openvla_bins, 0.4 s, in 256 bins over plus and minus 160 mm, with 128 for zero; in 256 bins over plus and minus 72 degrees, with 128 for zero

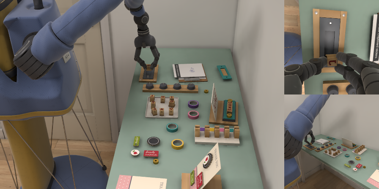R 34 -158 1962, 15 85 51, 98 -6 -18, 16, tips 0 -20 177, 15 19 178, -15 18 178. Base. Camera 985, -4 -85 -53

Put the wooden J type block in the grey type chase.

127 138 136 127 131 129 3 128 128 128 128 128 128 128 128 128 128 128 128
